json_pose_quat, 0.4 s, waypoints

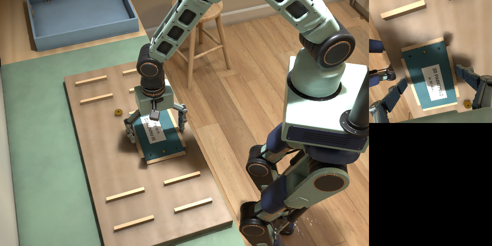R 452 146 45, -1 0 -100, 86 51 -1, 137. Camera 204 962 1052, 13 -65 -75, -98 -20 0
{"arm": {"position": [0.452, 0.146, 0.045], "rotation": [0.005, -0.495, -0.869, 0.003], "gripper": 0.137}}

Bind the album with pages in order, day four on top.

{"arm": {"position": [0.453, 0.145, 0.052], "rotation": [0.005, -0.491, -0.871, 0.003], "gripper": 0.138}}
